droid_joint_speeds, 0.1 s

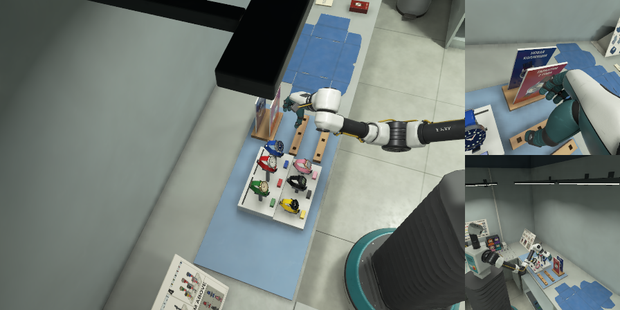R joints 34 24 90 -9 -99 66, 539 -469 236, 22 6 -97, 27 -96 0, 65, tips 15 4 125, 21 85 126, 4 83 125, -13 83 121, -27 84 109. Torso joints 450. Base. Camera 767 325 1397, 0 -50 -87, -99 11 -7

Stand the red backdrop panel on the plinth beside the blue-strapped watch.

[0.15, 0.32, -0.11, 0.61, 0.14, -0.58, 0.51, 0.004, 0.047, 0.000, 0.003, -0.035, 0.000, 0.000, -0.037, 0.000, 0.000, -0.037, 0.000, 0.003, -0.041, 0.003, 0.000, 0.000, 0.000, 0.00]
